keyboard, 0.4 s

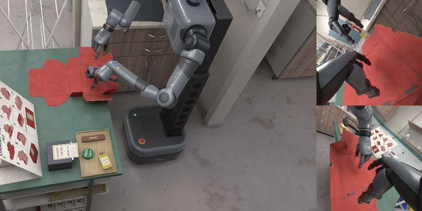R -48 1458 1404, -11 99 -13, -52 -16 -84, 57, tips 16 -3 124, 28 96 125, 6 44 75, -13 40 66. L -76 1531 1248, -30 95 -3, 23 4 -97, 51, tips 17 -1 124, 28 -92 125, 6 -44 75, -13 -40 67. Base. Camera 1580, 16 79 59, 98 -20 0

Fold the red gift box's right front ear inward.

R> d19 f17 w22 e14 j3 x1 L> a3 f23 x1
